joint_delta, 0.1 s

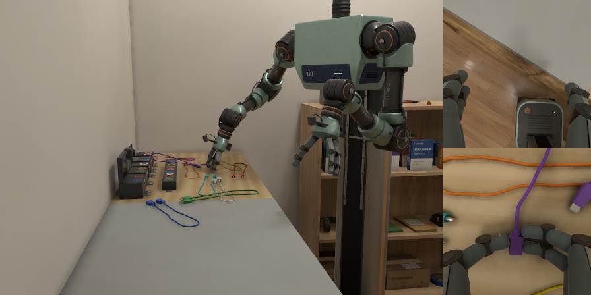R joints -35 51 117 22 -60 143, 340 -435 811, 34 -17 -93, -40 -92 2, 12, tips 0 -17 129, 12 13 131, -12 13 131. L joints -9 -1 136 -1 -102 89, 415 235 950, 41 0 -91, 0 -100 0, 126, tips 0 75 145, 12 -74 147, -12 -74 147. Torso joints 772. Base. Camera 1347 1128 1228, -55 -81 -17, -83 56 -1

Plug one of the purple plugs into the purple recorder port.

R488536518512500531488t500502499i500497499m500497499 B500500500
